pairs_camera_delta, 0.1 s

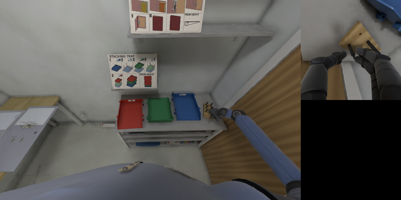R 660 155 1047, 29 21 93, -38 -87 31, 24, tips 0 -24 176, 15 22 178, -15 23 178. Base. Camera 980, -1 -63 -78

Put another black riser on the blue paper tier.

position x=+0 y=+0 z=+0 rotation rx=+0.1 ry=+0.0 rz=+0.0 grip=-2 thumb thumb_x=+0 thumb_y=+2 thumb_z=+0 index index_x=+0 index_y=-3 index_z=+0 middle middle_x=+0 middle_y=-2 middle_z=+0
